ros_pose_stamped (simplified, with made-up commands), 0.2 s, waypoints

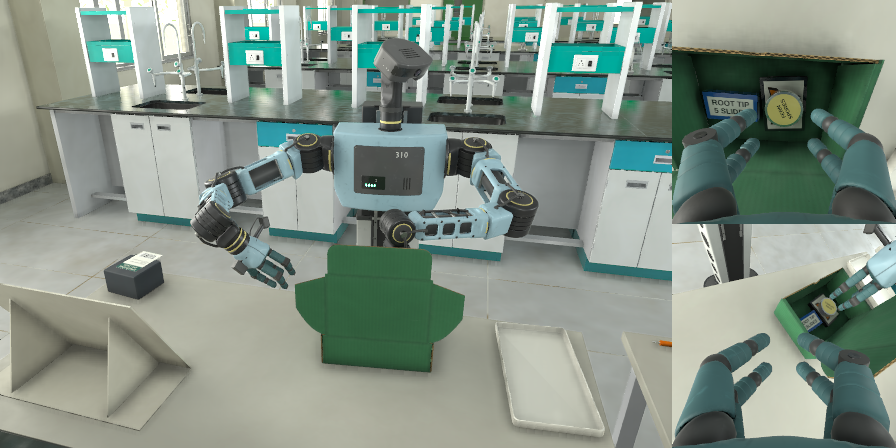R 478 -234 185, -32 57 -76, 57 76 33, 28, tips 19 -22 131, 19 22 131, -19 22 131, -19 -22 131. L 464 33 101, 0 0 -100, -4 100 0, 55, tips 19 36 131, 19 -36 131, -19 -36 131, -19 36 131. Base. Camera 1485 40 771, -91 -13 -40, -14 99 -1
right_pose: {position: {x: 0.4780, y: -0.2343, z: 0.1846}, orientation: {x: -0.246, y: -0.905, z: -0.247, w: 0.245}}
right_gripper: {position: 0.0277}
right_thumb: {thumb_x: 0.0186, thumb_y: -0.0220, thumb_z: 0.1312}
right_index: {index_x: 0.0186, index_y: 0.0219, index_z: 0.1312}
right_middle: {middle_x: -0.0186, middle_y: 0.0218, middle_z: 0.1312}
right_ring: {ring_x: -0.0186, ring_y: -0.0217, ring_z: 0.1308}
left_pose: {position: {x: 0.4640, y: 0.0330, z: 0.1007}, orientation: {x: -0.021, y: 1.000, z: -0.001, w: 0.001}}
left_gripper: {position: 0.0555}
left_thumb: {thumb_x: 0.0191, thumb_y: 0.0356, thumb_z: 0.1308}
left_index: {index_x: 0.0186, index_y: -0.0360, index_z: 0.1310}
left_middle: {middle_x: -0.0186, middle_y: -0.0359, middle_z: 0.1309}
left_ring: {ring_x: -0.0186, ring_y: 0.0358, ring_z: 0.1310}
base: {forward: 0.0000, left: 0.0000, turn_left: 0.000}

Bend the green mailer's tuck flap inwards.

right_pose: {position: {x: 0.4811, y: -0.2303, z: 0.1911}, orientation: {x: -0.262, y: -0.891, z: -0.263, w: 0.263}}
right_thumb: {thumb_x: 0.0186, thumb_y: -0.0223, thumb_z: 0.1312}
right_index: {index_x: 0.0186, index_y: 0.0223, index_z: 0.1313}
right_middle: {middle_x: -0.0186, middle_y: 0.0219, middle_z: 0.1314}
right_ring: {ring_x: -0.0186, ring_y: -0.0225, ring_z: 0.1312}
left_pose: {position: {x: 0.4657, y: 0.0434, z: 0.1112}, orientation: {x: 0.027, y: 0.999, z: -0.014, w: 0.013}}
left_gripper: {position: 0.0494}
left_thumb: {thumb_x: 0.0181, thumb_y: 0.0297, thumb_z: 0.1308}
left_index: {index_x: 0.0186, index_y: -0.0300, index_z: 0.1310}
left_middle: {middle_x: -0.0186, middle_y: -0.0299, middle_z: 0.1309}
left_ring: {ring_x: -0.0186, ring_y: 0.0298, ring_z: 0.1310}
base: {forward: 0.0000, left: 0.0001, turn_left: 0.000}
